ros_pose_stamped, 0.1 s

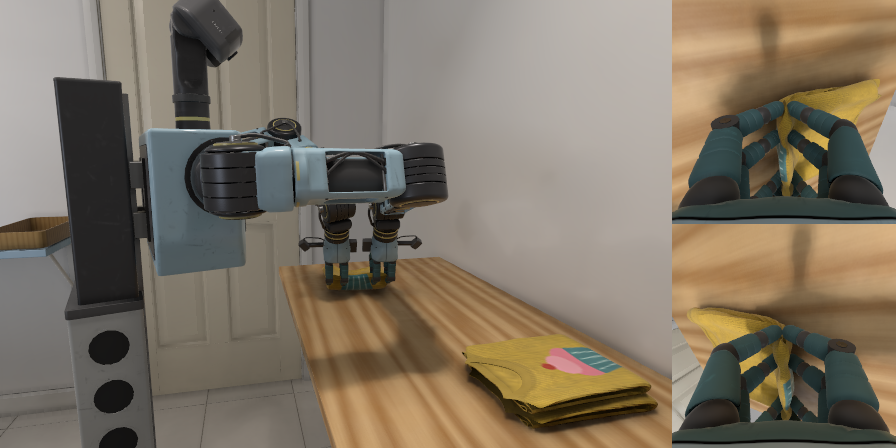R 507 64 817, 16 37 -91, -38 -83 -41, 0, tips 18 -9 128, 19 6 127, -19 9 128, -19 -11 129. L 400 108 817, 17 37 -92, 37 84 40, 1, tips 18 10 128, 19 -7 127, -19 -9 128, -19 10 128. Base. Camera -71 -820 1140, 45 88 -17, 89 -45 0
right_pose: {position: {x: 0.5074, y: 0.0645, z: 0.8173}, orientation: {x: -0.956, y: 0.205, z: -0.041, w: 0.203}}
right_gripper: {position: 0.0000}
right_thumb: {thumb_x: 0.0184, thumb_y: -0.0094, thumb_z: 0.1279}
right_index: {index_x: 0.0186, index_y: 0.0061, index_z: 0.1270}
right_middle: {middle_x: -0.0186, middle_y: 0.0087, middle_z: 0.1283}
right_ring: {ring_x: -0.0186, ring_y: -0.0108, ring_z: 0.1291}
left_pose: {position: {x: 0.3997, y: 0.1080, z: 0.8170}, orientation: {x: 0.204, y: 0.957, z: 0.201, w: 0.044}}
left_gripper: {position: 0.0006}
left_thumb: {thumb_x: 0.0185, thumb_y: 0.0101, thumb_z: 0.1280}
left_index: {index_x: 0.0186, index_y: -0.0067, index_z: 0.1268}
left_middle: {middle_x: -0.0186, middle_y: -0.0094, middle_z: 0.1281}
left_ring: {ring_x: -0.0186, ring_y: 0.0100, ring_z: 0.1282}
base: {forward: 0.0000, left: 0.0000, turn_left: 0.000}

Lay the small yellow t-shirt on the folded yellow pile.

right_pose: {position: {x: 0.5098, y: 0.0693, z: 0.8426}, orientation: {x: -0.959, y: 0.205, z: -0.042, w: 0.190}}
right_thumb: {thumb_x: 0.0184, thumb_y: 0.0093, thumb_z: 0.1176}
right_index: {index_x: 0.0186, index_y: -0.0206, index_z: 0.1089}
right_middle: {middle_x: -0.0186, middle_y: -0.0209, middle_z: 0.1091}
right_ring: {ring_x: -0.0186, ring_y: 0.0205, ring_z: 0.1084}
left_pose: {position: {x: 0.4019, y: 0.1128, z: 0.8424}, orientation: {x: 0.205, y: 0.960, z: 0.189, w: 0.040}}
left_gripper: {position: 0.0000}
left_thumb: {thumb_x: 0.0185, thumb_y: -0.0089, thumb_z: 0.1179}
left_index: {index_x: 0.0186, index_y: 0.0193, index_z: 0.1098}
left_middle: {middle_x: -0.0186, middle_y: 0.0195, middle_z: 0.1096}
left_ring: {ring_x: -0.0186, ring_y: -0.0199, ring_z: 0.1088}
base: {forward: 0.0000, left: 0.0001, turn_left: 0.000}
